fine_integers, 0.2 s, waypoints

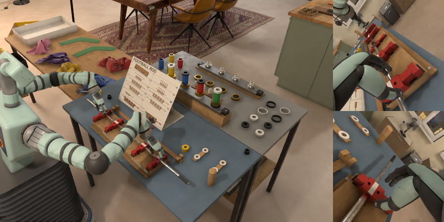R 468 -540 82, 1 1 -100, 2 -100 -1, 42, tips 12 12 104, 18 67 105, 3 67 105. L 463 -64 73, 1 1 -100, 0 100 1, 43, tips 13 -12 104, 18 -67 105, 3 -67 105. Base. Camera -107 -1212 1089, 53 56 -64, 73 -69 0
46812,-53999,8236,-31327,-375,-101,4243,1245,1169,10447,1775,6688,10547,295,6656,10514,46329,-6353,7318,-54,31283,92,4262,1259,-1154,10437,1763,-6696,10537,327,-6656,10491,0,0,0

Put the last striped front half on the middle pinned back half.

47472,-52490,12863,-30768,-1534,-282,4280,1259,1181,10445,1772,6704,10547,299,6663,10509,46304,-6427,10070,-47,31292,76,4287,1274,-1129,10437,1756,-6644,10530,333,-6632,10484,-12,16,0
